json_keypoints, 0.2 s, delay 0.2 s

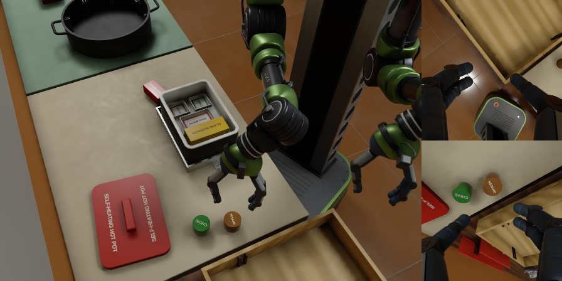R 597 147 131, 26 13 -96, -60 80 -5, 62, tips 0 -40 145, 12 39 147, -12 39 147. L 424 381 218, 38 17 -91, 42 -91 0, 54, tips 0 36 146, 12 -35 147, -12 -35 147. Base. Camera 983 417 947, -46 -41 -79, -67 74 0
{"right": {"points": [566.2, 130.9, 245.6, 622.1, 114.1, 133.0, 572.6, 179.3, 128.5], "thumb": [0.0, -40.2, 145.5], "index": [11.5, 38.9, 146.7], "middle": [-11.5, 38.8, 146.8]}, "left": {"points": [378.8, 359.7, 327.1, 439.8, 347.1, 218.1, 408.7, 414.0, 218.0], "thumb": [0.0, 35.8, 145.7], "index": [11.5, -35.0, 146.8], "middle": [-11.5, -35.1, 146.9]}, "base": [0.0, 0.0, 0.000]}

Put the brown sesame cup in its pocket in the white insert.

{"right": {"points": [566.0, 130.8, 203.5, 621.8, 113.9, 90.9, 572.3, 179.2, 86.4], "thumb": [0.0, -40.9, 145.7], "index": [11.5, 38.1, 146.7], "middle": [-11.5, 38.0, 146.7]}, "left": {"points": [378.7, 359.7, 285.3, 439.7, 346.8, 176.3, 408.4, 414.2, 176.1], "thumb": [0.0, 35.6, 145.6], "index": [11.5, -34.9, 146.8], "middle": [-11.5, -35.0, 146.8]}, "base": [0.0, 0.1, 0.000]}
